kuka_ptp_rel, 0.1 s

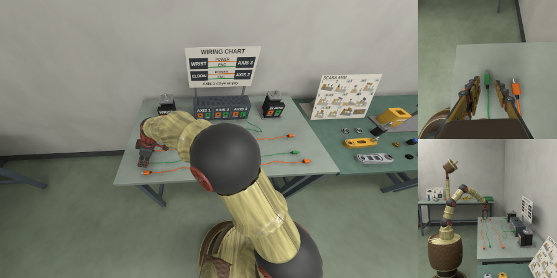R joints -60 20 18 88 31 40 -72, 299 640 42, -15 41 -90, 94 34 0, 38. Torso joints 39. Camera 46 217 702, 58 16 -80, 26 -96 0

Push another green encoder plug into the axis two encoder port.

PTP_REL {A1 -0.05, A2 0.18, A3 0.16, A4 -0.04, A5 0.18, A6 -0.28, A7 -0.19}
GRIP(23.9)
